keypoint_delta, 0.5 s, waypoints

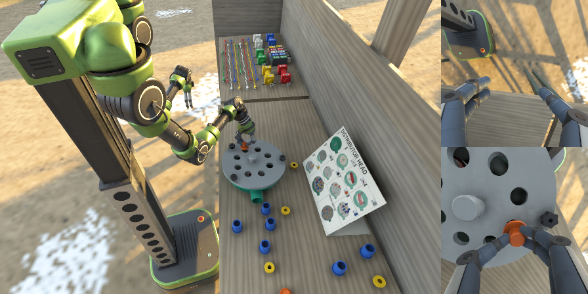R 66 913 897, -4 100 2, -87 -5 48, 14, tips 0 -14 143, 12 16 145, -12 18 146. L -248 851 1219, 0 100 -1, -5 1 100, 79, tips 0 49 145, 12 -47 147, -12 -48 147. Base. Camera 1888, -5 72 69, 100 7 0

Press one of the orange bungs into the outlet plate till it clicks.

R499507499490500509514501495t500521490i500479491m500474488 L500500499500500505500499496t500500500i500500500m500500500 B500500500
